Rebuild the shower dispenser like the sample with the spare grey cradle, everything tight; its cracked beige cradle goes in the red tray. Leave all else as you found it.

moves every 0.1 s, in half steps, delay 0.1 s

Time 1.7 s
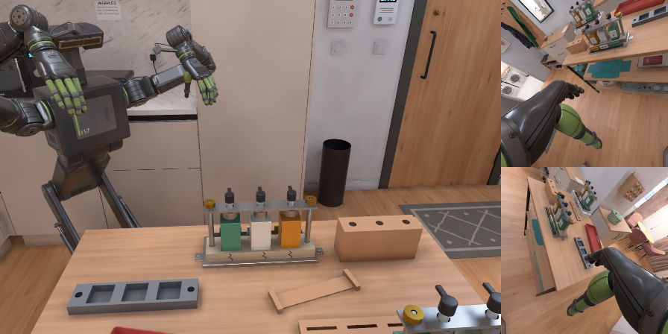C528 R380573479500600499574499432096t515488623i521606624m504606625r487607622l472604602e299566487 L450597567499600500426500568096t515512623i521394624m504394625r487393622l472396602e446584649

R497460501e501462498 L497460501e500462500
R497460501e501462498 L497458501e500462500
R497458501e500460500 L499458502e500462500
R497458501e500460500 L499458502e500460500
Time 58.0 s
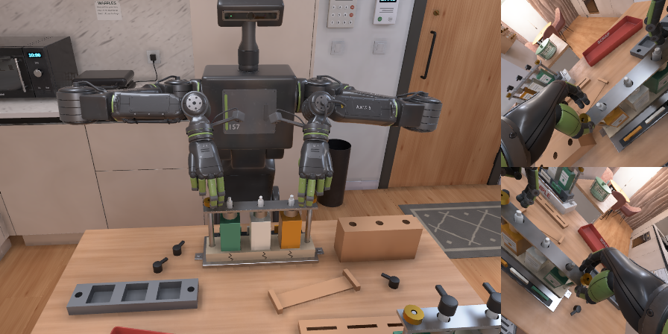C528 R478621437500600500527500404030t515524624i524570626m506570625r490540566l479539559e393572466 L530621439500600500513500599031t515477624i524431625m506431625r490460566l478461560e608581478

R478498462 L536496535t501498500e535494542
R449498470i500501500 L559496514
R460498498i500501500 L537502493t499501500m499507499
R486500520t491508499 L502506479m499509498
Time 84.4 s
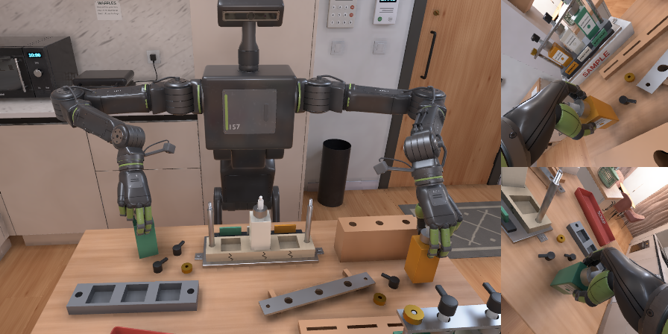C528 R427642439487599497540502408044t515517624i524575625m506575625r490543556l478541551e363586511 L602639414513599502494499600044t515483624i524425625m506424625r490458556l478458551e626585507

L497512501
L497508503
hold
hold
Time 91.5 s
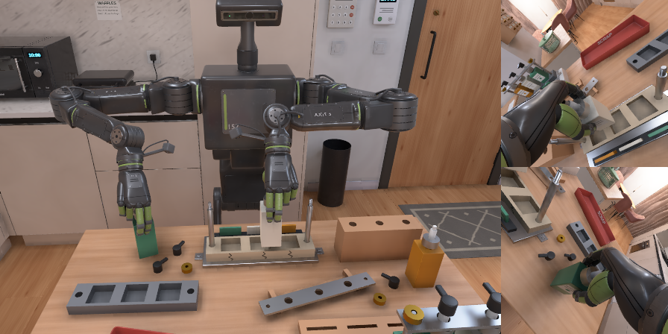C528 R427642439487599497540502408047t515514625i524577625m506577626r490543556l478541551e364586511 L514628431500600500498500600043t515484624i523426625m506426625r490458556l478458551e587575463

R501484503t500485500i500517500m500517500r500498504l500500503 L593502442500520500500e579516556
R501468503t500484499m500516500r500499504l500499503 L593502442498520499500e568512556
R501440503t500489499r500498507l501498506 L593504442499522502500
R506422502t500497500l500499503 L590506445500520500500
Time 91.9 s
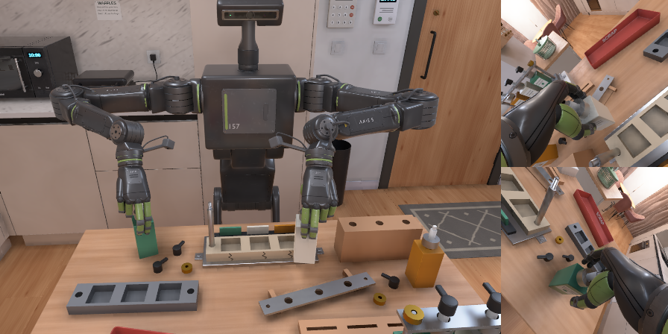C528 R427635439487599497540502408079t515499624i524593625m506593626r490541560l478540554e363585511 L537629416499600501515499599043t515484624i523426625m506426625r490458556l478458551e608579478

R532422500501504498500r500500503 L579504451500518500500
R563436498501510496500r500500502l500500502 L563504460500514500500
R589456498500512496500r500500502e533468408 L536502478498508499500
R602472496499512497500
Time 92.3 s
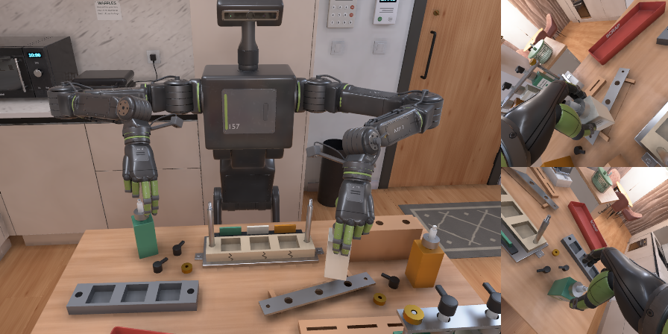C528 R436622439489599498535502406080t515499625i524594625m506594625r490541564l478540557e365582504 L550631408500600501525499597043t515484624i523426625m506426625r490458556l478458551e612581483

R606486498499512497500r500500502l500500502
R607496500500512496500 L499494504
R607506500500512494500l501500501
R606516498500512494500e594488406
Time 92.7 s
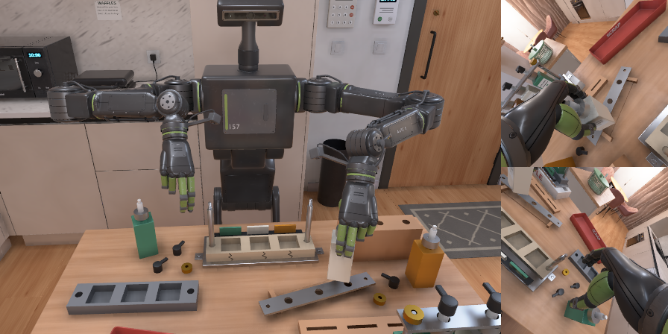C528 R463621438492600499526501403080t515499625i524594625m506594625r490541566l478540559e383575475 L550631407500600501525499597043t515484624i523426625m506426625r490458556l478458551e612581483

R601528498500512496500e599496416
R597538499500512496500e603508426
R594550502500512494500
R585560501500512494500
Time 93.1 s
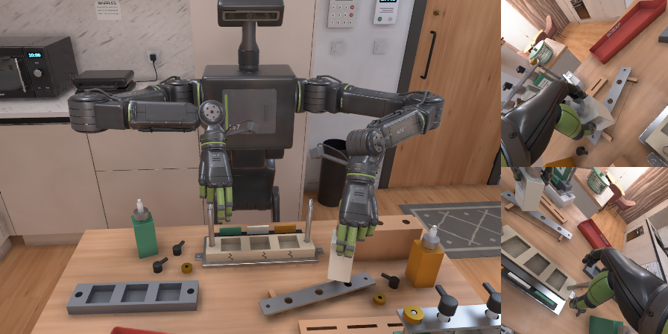C528 R485629437496600500517500401080t515499625i524594625m506594625r490541566l479540559e405576458 L551631407500600501525499597043t515484624i523426625m506426625r490458556l478458551e612581483

R577570500500512496500
R566574500500510496500
R551570502500510496500
R533558502500508496500
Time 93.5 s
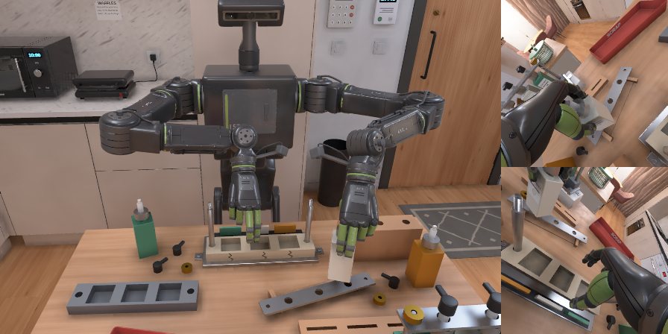C528 R499644437498600501509501400080t515499625i524594625m506594625r490541566l479540559e420584452 L551631407500600501525499597043t515484624i523426625m506426625r490458556l478458551e612581483

R516532502
hold
hold
hold
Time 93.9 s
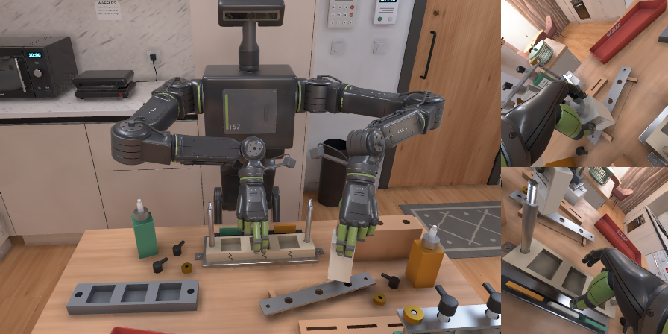C528 R503650437500600500507500400080t515499625i524594625m506594625r490541566l479540559e425589451 L550631407500600501525499597043t515484624i523426625m506426625r490458556l478458551e612581483

hold
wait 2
L495496502
R495498502
L494494504
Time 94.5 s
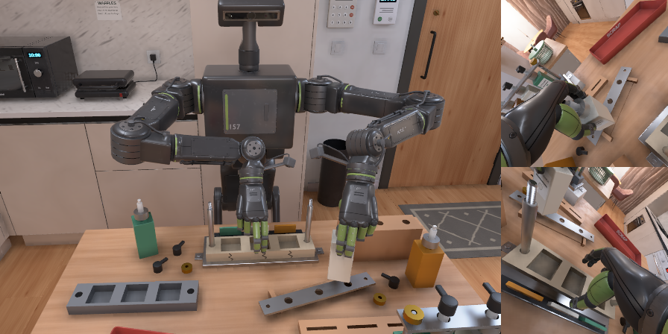C528 R502650437500600500507500400080t515499625i524594625m506594625r490541566l479540559e425589451 L550631407500600501525499597043t515484624i523426625m506426625r490458556l478458551e612581483

hold
hold
hold
R503510503t500503500i500495500m500495500
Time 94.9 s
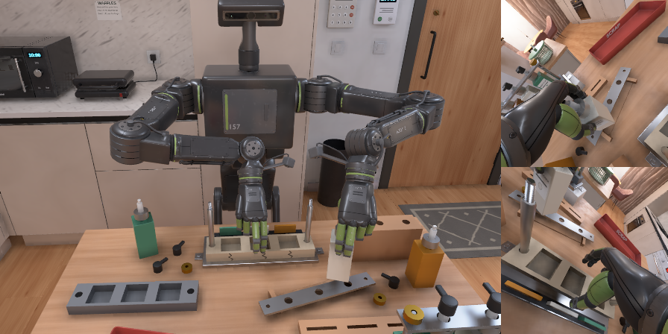C528 R502650437500600500507500400080t515499625i524594625m506594625r490541566l479540559e425589451 L550631408500600501525499597043t515484624i523426625m506426625r490458556l478458551e612581483

R504522506498502499500 L497496501
R500528504t500503500i500495500m500495500
R499524504t500503500i500495500m500495500
R499516504t500503500i500495500m500495500
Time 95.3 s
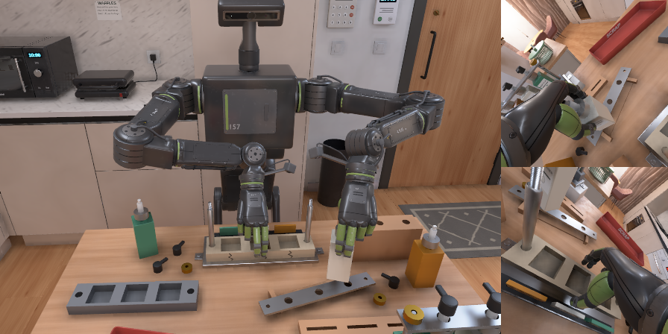C528 R503655437500600500506500400070t515503625i524588625m506588626r490541566l479540559e426593451 L550631407500600501525499597043t515484624i523426625m506426625r490458556l478458551e612581483

R497508501t500503500i500495500m500495500
R497502501t500503500i500495500m500495500
Rt500503500i500495500m500495500
Rt500502500i499499500m500498500
Rt501511500i499495500m500496499r500500498l500500499
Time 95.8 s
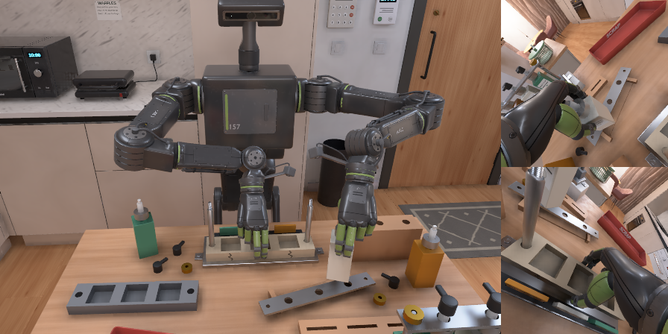C528 R503657437500600500506500400063t515505625i524583625m506583626r490541566l479540559e426593451 L550631407500600501525499597043t515484624i523426625m506426625r490458556l478458551e612581483

Rt501520499i499491499m500492498r500500497l500500497
Rt501522498i499490499m500490497
Rt501523498i499488499m500488498r500500497l501500498
Rr500500497l501501498
Rl501501498
Rr500500497l500500498
